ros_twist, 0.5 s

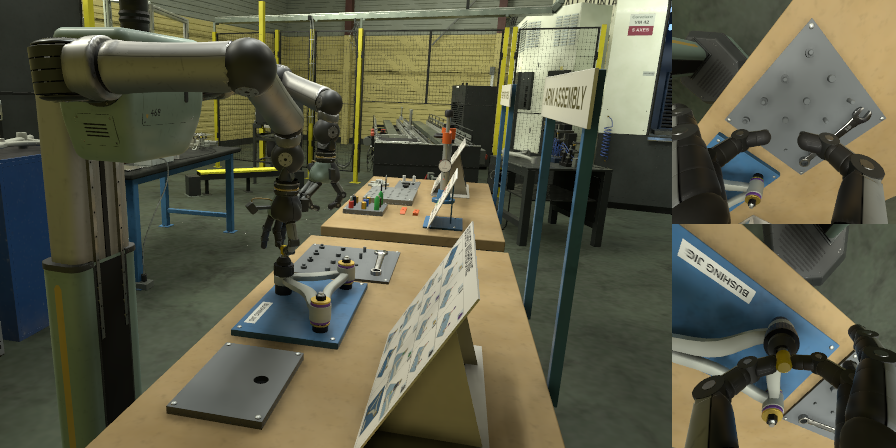R 378 92 110, -4 2 -100, -71 71 4, 10, tips 0 -15 129, 23 78 145, 0 13 131, -23 78 145. L 371 413 149, -1 0 -100, 72 70 -1, 27, tips 0 23 129, 23 -101 131, 0 -21 130, -23 -102 129. Base. Camera 857 -1073 499, -28 93 -24, 96 29 3

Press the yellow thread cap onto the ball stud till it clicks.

right_twist: {linear: {x: 0.002, y: 0.002, z: 0.009}, angular: {x: 0.00, y: 0.00, z: 0.00}}
right_gripper: {position: 0.000}
right_thumb: {thumb_x: 0.000, thumb_y: 0.000, thumb_z: 0.000}
right_index: {index_x: 0.000, index_y: 0.000, index_z: 0.000}
right_middle: {middle_x: 0.000, middle_y: 0.000, middle_z: 0.000}
right_ring: {ring_x: 0.000, ring_y: 0.000, ring_z: 0.000}
left_twist: {linear: {x: 0.000, y: 0.000, z: 0.000}, angular: {x: 0.00, y: 0.00, z: 0.00}}
left_gripper: {position: 0.027}
left_thumb: {thumb_x: 0.000, thumb_y: 0.000, thumb_z: 0.000}
left_index: {index_x: 0.000, index_y: 0.000, index_z: 0.000}
left_middle: {middle_x: 0.000, middle_y: 0.000, middle_z: 0.000}
left_ring: {ring_x: 0.000, ring_y: 0.000, ring_z: 0.000}
cmd_vel: {linear: {x: 0.000, y: 0.000}, angular: {z: 0.000}}
